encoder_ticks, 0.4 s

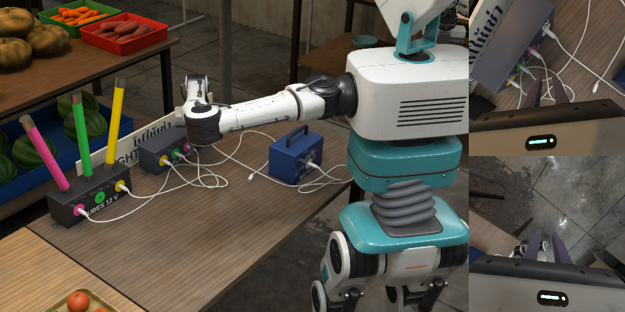R joints 102 55 -87 102 -80 101 -112, 451 -281 231, 0 0 -100, -35 -94 0, 30. L joints 100 106 -108 112 84 -70 3, 340 528 81, 22 -1 -98, -6 -100 0, 26. Torso joints 365. Base. Camera -1239 670 1068, 83 -14 -54, -16 -99 0
3209,2678,1055,3207,1134,3195,772,30,3186,3253,818,3317,2999,1246,2082,26,365,0,0,2048

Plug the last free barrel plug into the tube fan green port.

3210,2678,1055,3207,1134,3196,772,30,3218,3254,791,3290,3094,1215,1611,26,365,0,0,2048
